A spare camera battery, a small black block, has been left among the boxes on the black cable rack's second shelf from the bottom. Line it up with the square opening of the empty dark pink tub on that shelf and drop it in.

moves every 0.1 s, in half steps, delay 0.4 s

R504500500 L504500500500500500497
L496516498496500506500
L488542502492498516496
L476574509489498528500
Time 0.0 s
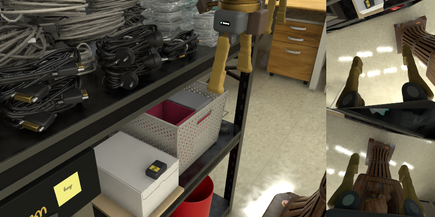C531 R578558457500600500563500578100e638492502 L531560373500600500563500578100e593467400

L468598513489498538496
L463612517491500544500
R502498496 L459618517497502546500
L461612517505502542497
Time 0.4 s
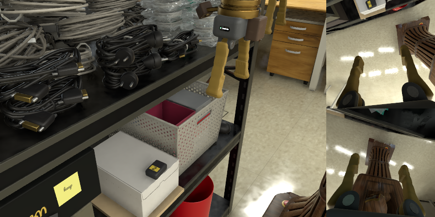C531 R578558457500600500563500578100e638492502 L530564374496600498563504578093e593468400

L465598517511504536500
L467584519517504531496e371566284
L465576525525506531500e380604296
L461576529531506531497e390640309
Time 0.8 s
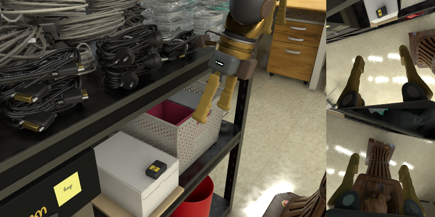C531 R578558457500600500563500578100e638492502 L524580377476597494560520577089e586469396

L457574529537504533500e409664325
L459572527541504531500
L461566523543504529500
L463562521543504527500
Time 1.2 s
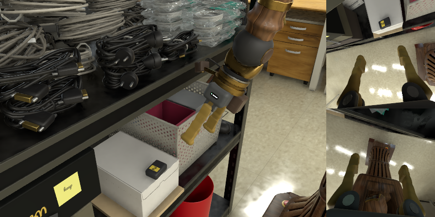C531 R578558457500600500563500578100e638492502 L518596380459591502559525577082e567475359

L465558519543502527500
L469556517543502525500
L474548511539500523500
L478538503533498519500
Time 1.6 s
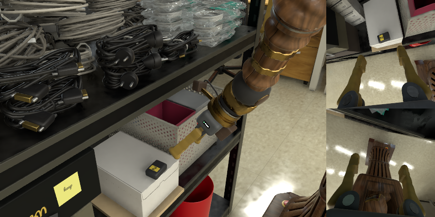C531 R578558457500600500563500578100e638492502 L510609386444579524558516580079e556501330

L488524496520498515500
hold
L504502488504500504500
hold
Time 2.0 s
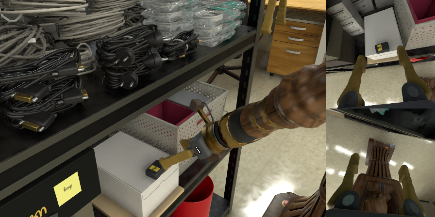C531 R578558457500600500563500578100e638492502 L505618390436566540557505582079e558528314

hold
hold
hold
hold
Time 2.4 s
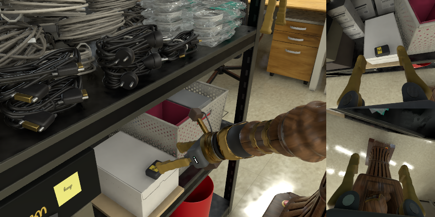C531 R578558457500600500563500578100e638492502 L503622392432558545556501583079e560540310

L510490484
L509488482
hold
hold
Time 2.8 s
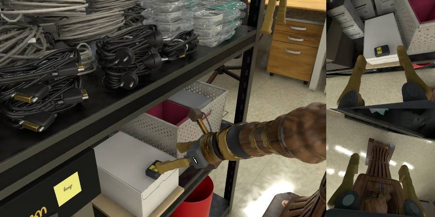C531 R578558457500600500563500578100e638492502 L503622392432558545556501583079e560541310

hold
hold
hold
hold
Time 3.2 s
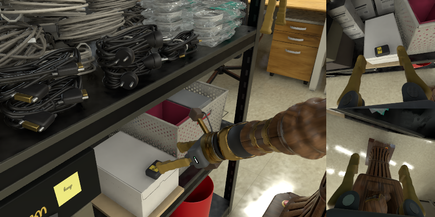C531 R578558457500600500563500578100e638492502 L503621392432558545556501583079e560539311

hold
L508494488
hold
hold
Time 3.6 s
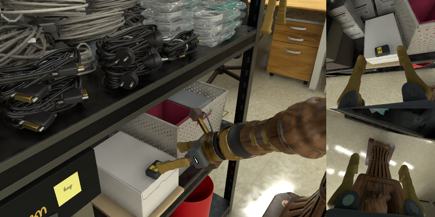C531 R578558457500600500563500578100e638492502 L503621391432558545556501583079e560538311

hold
L506494484
L505494480
L501494470498496500500
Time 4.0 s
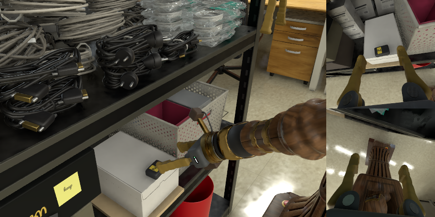C531 R578558457500600500563500578100e638492502 L503621392432558545556501583079e560539311

L495494456494492502500
L484492442492488504500e485476516
L478490439490488506500e473456531
L474488451492490508500e458448553
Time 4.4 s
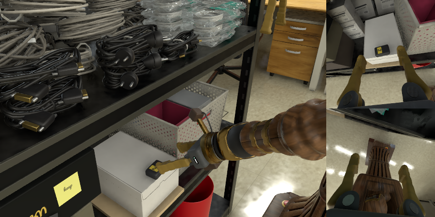C531 R578558457500600500563500578100e638492502 L503621392432558545556501583079e560539311

L477490477496496508500e446452574
L486498508502502506500e437458590
L499506536508508502500e431472608
L514516554510512498500e432484616
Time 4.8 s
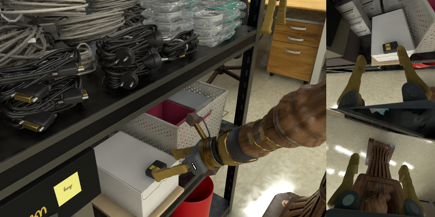C531 R578558457500600500563500578100e638492502 L499621384429558538551506586079e558533313

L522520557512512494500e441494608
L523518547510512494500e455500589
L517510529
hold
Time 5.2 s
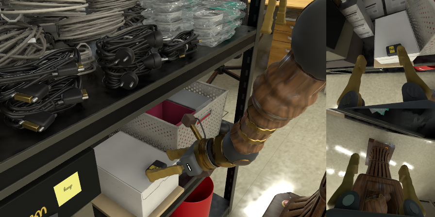C531 R578558457500600500563500578100e638492502 L496621384427556539551507586079e550525324

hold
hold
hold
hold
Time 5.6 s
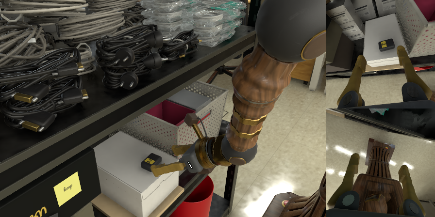C531 R578558457500600500563500578100e638492502 L500625393431555547556500583079e544524336

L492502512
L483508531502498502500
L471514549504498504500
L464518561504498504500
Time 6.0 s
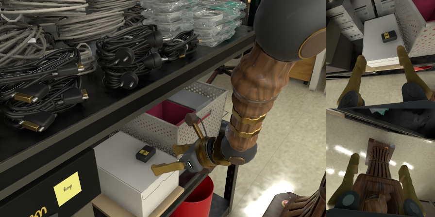C531 R578558457500600500563500578100e638492502 L500625394431556547557500582079e543524337

L456522565504498504500
L452524566504498504500
L452528558504498504500
L457530545504498504500
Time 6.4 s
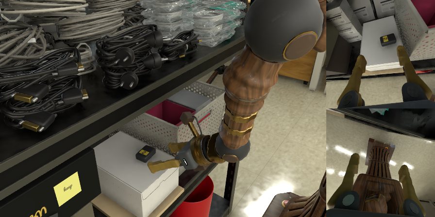C531 R578558457500600500563500578100e638492502 L496627399430554547556500583079e541526341

L469526529502498504500
L481518517500498504500
hold
L498502500
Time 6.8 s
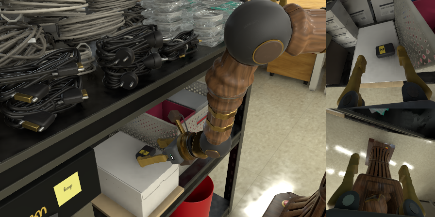C531 R578558457500600500563500578100e638492502 L488631409429552547555499584079e537531353

hold
L502498498500498500460
L502498498500500500460
L502498498500500500460
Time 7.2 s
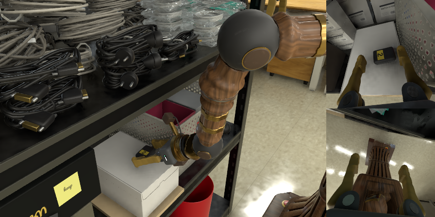C531 R578558457500600500563500578100e638492502 L485635413427550547554499584079e536536358

L502498498498500500460
L502498496498500500490
L502498498500500500490
L502496498500500500490
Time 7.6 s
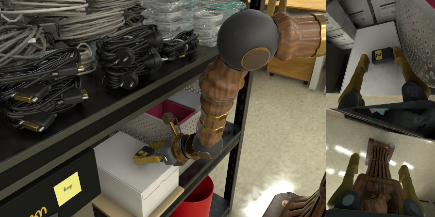C531 R578558457500600500563500578100e638492502 L485635413427550547554499584056e536536359

L502486498
L502474498
L502460498
L502452498
L502462498
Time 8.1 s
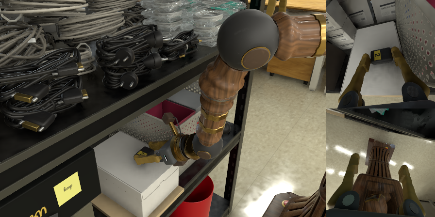C531 R578558457500600500563500578100e638492502 L485635413427550547554499584055e536536359

L502476498
hold
hold
hold
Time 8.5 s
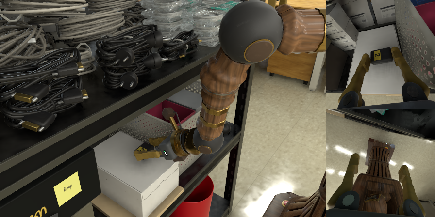C531 R578558457500600500563500578100e638492502 L485630413427550546554500584055e537532357

L504468494504502506500
L508438490508504512500
L516406490513506518500e513472458
L526392497515506522500e517468451
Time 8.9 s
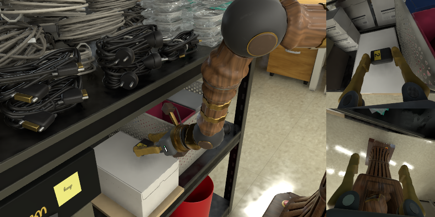C531 R578558457500600500563500578100e638492502 L485627413427550546554500584055e537530356

L538394513515506524500
L549404529517508525500
L558428548515508524500
L564452566511508520500
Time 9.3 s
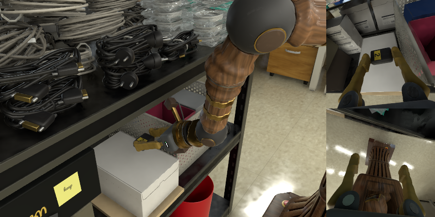C531 R578558457500600500563500578100e638492502 L486622412426547548555499584055e538526351

L563478586506508510500
L557500596500508502500
L545520603494508492500
L531534601488508484500
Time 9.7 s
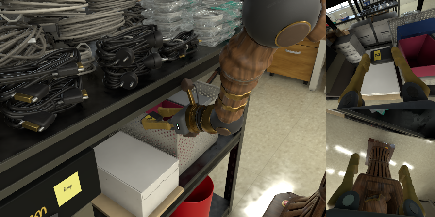C531 R578558457500600500563500578100e638492502 L493605415423531555558500581055e541522344

L517544594483506479500
L506544580481506477500
L500536558483504479500
L497524538487504482500
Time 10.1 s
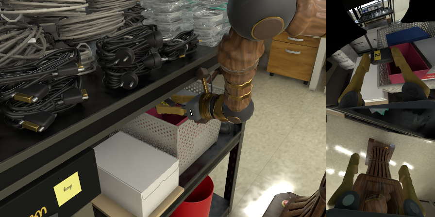C531 R578558457500600500563500578100e638492502 L502603430424528559561501579055e538523357

L499512518
hold
hold
hold
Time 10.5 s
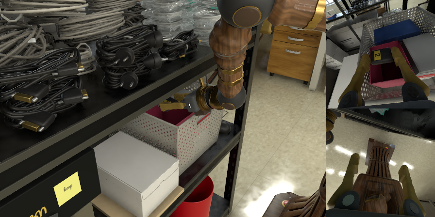C531 R578558457500600500563500578100e638492502 L503610444430542558564500577055e537522372

hold
hold
L502498498
L502500498
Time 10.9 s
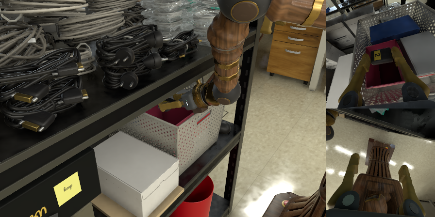C531 R578558457500600500563500578100e638492502 L503612447433547557565500576055e538521375

hold
hold
hold
L502498498500500500531
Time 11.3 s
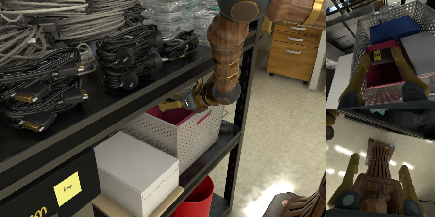C531 R578558457500600500563500578100e638492502 L503612447433547557565500576055e538521375

hold
hold
hold
L504498496500500502503
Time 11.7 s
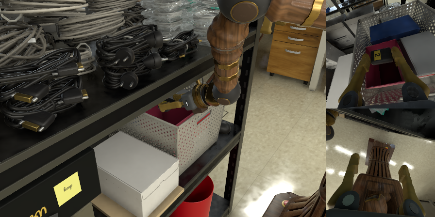C531 R578558457500600500563500578100e638492502 L503613447433547557565500576055e538521375

L518494489502500504500e496518502
L535490479504498506504
L555480464506498506500
L567472454506498506503
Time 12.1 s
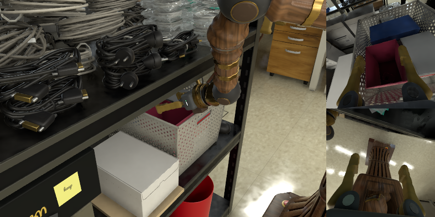C531 R578558457500600500563500578100e638492502 L503613447433547557565500576086e538521375

L574464442
L580460434500500500503
L582462429494500494500
L582468427492502490500
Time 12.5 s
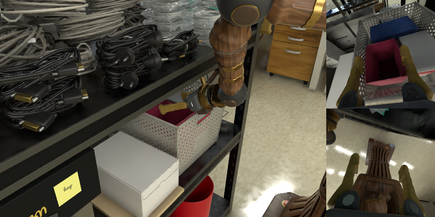C531 R578558457500600500563500578100e638492502 L507611445432545558564500577093e537522372

L580478430488502488500e513470460
L572486436488502488500
L551492454492500490500
L527496473
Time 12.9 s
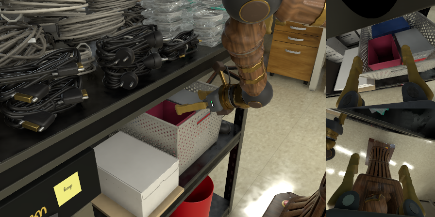C531 R578558457500600500563500578100e638492502 L519605435431544558564499577099e538518364

hold
hold
hold
hold
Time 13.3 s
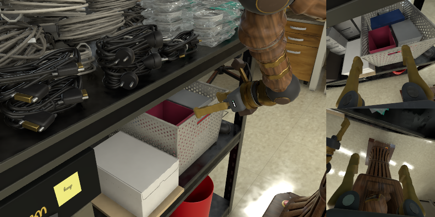C531 R578558457500600500563500578100e638492502 L530602425435551556565500576099e540513357

L502498498
hold
hold
hold
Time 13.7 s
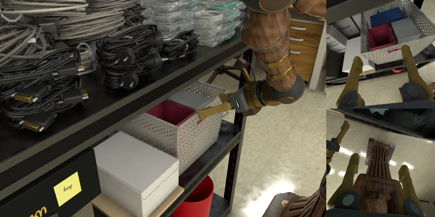C531 R578558457500600500563500578100e638492502 L532602423435553555565500576099e541513355

hold
hold
hold
hold
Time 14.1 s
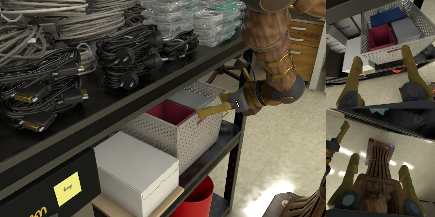C531 R578558457500600500563500578100e638492502 L532602423435553555565500576099e541513356

hold
hold
hold
hold
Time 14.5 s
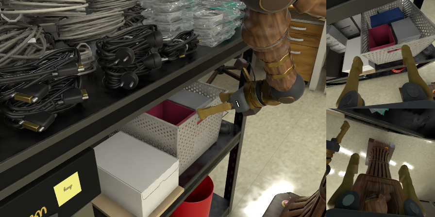C531 R578558457500600500563500578100e638492502 L532602423435553555565500576099e541513356

hold
hold
hold
hold
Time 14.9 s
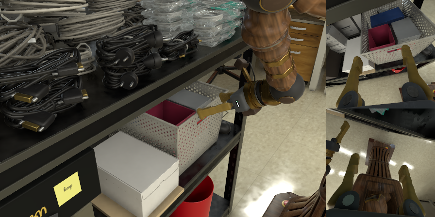C531 R578558457500600500563500578100e638492502 L532602423435553555565500576099e541513356

done
